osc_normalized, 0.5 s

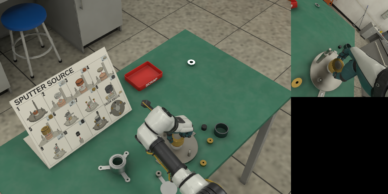R 536 -437 77, 0 0 -100, -10 -100 0, 47, tips 15 16 124, 24 78 125, 6 78 125, -10 40 60, -21 40 54. Base. Camera 38 185 1166, 49 -45 -74, -68 -73 -1

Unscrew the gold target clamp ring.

[-0.004, -0.003, 0.001, -0.011, 0.001, 0.574, 0.33, 0.000, 0.000, 0.000, 0.000, 0.000, 0.000, 0.000, 0.000, 0.000, 0.001, 0.007, -0.016, -0.003, 0.008, -0.014, 0.000, 0.000, 0.000]
